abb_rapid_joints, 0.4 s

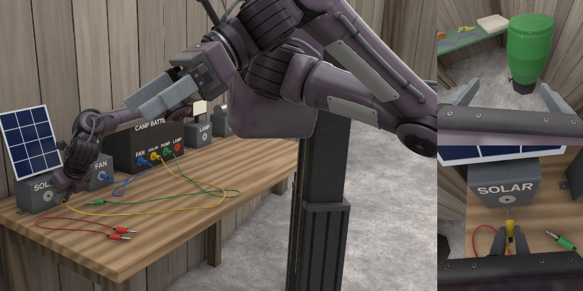R joints 43 23 -56 73 -55 -74 -43, 603 -180 55, 42 -36 -83, -65 -76 0, 15. L joints 107 140 -55 141 -72 7 -75, 309 509 496, 82 28 -50, 25 -96 -13, 110. Torso joints 782. Base. Camera 261 1107 635, -9 -95 -31, -100 8 2
T_ROB_R: MoveAbsJ [43.4,22.9,-55.7,72.5,-54.6,-73.8,-42.6], vmax, fine, tool0;
T_ROB_R: g_MoveTo 14.6;
T_ROB_L: MoveAbsJ [107.0,139.9,-54.7,140.8,-72.4,6.7,-75.2], vmax, fine, tool0;
T_ROB_L: g_MoveTo 110.0;
Set_torso [782.4];
Set_base [0.0,0.0,0.0];

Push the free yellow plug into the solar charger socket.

T_ROB_R: MoveAbsJ [44.7,22.8,-55.3,70.3,-54.7,-71.4,-44.3], vmax, fine, tool0;
T_ROB_R: g_MoveTo 0.0;
T_ROB_L: MoveAbsJ [106.9,139.8,-54.6,140.8,-72.4,6.7,-75.1], vmax, fine, tool0;
Set_base [-0.1,-0.2,0.0];
